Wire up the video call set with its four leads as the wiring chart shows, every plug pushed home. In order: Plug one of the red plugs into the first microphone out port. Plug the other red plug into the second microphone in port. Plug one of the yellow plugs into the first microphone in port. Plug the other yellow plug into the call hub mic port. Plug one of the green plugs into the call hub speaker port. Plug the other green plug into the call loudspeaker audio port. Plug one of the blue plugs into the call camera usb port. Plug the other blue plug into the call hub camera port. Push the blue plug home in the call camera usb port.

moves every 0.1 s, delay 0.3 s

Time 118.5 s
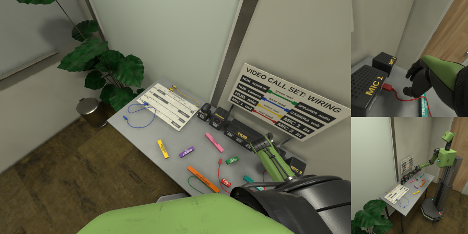C556 R626687298525597503570484431025t515527624i524567626m506567625r490540566e595617247 E491557

hold
hold
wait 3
R508512513497496505500t500501500i500499500m500499500
R517523524494492509500t501504499i500497499m500498499r500500499
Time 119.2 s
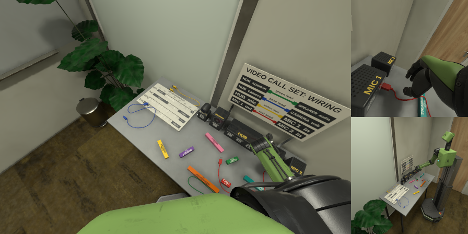C556 R626687298525597503570484431025t515527624i524567626m506567625r490540566e595617246 E491557

R517525523496494508500t500501500i500499500m500499500r499500500
R512523515500498505500
R507517508502500503500t500499501
R503511503502500502500
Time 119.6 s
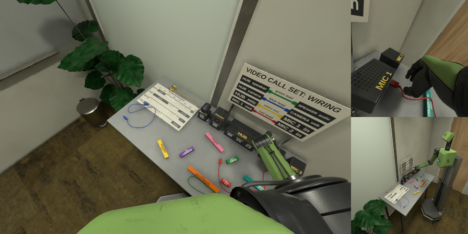C556 R631695305516599499577487437021t515529624i524565625m506565625r490540566e592618256 E491557

R501505501r501500500
R501502501
hold
hold
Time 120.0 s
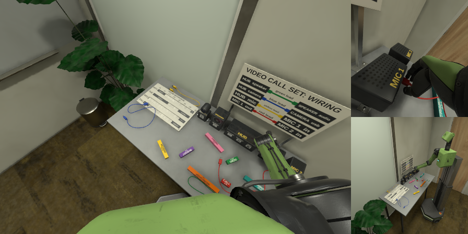C556 R632701307512599500577491437023t515528625i524566626m506565625r490540566e590619261 E491557

hold
hold
hold
Rt500505500i500495500m500496500
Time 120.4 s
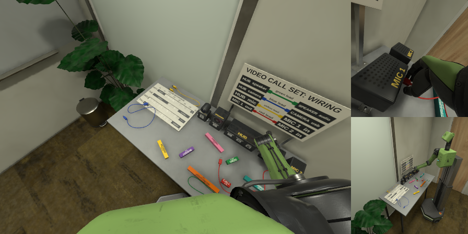C556 R633701307512599501577491437023t515528625i524566626m506565625r490540566e590619261 E491557

Rt500506500i500494500m500495500
Ri500494500m500495500
Rt500505500i500499500m500495500
Rt500501500i500497499m500499500
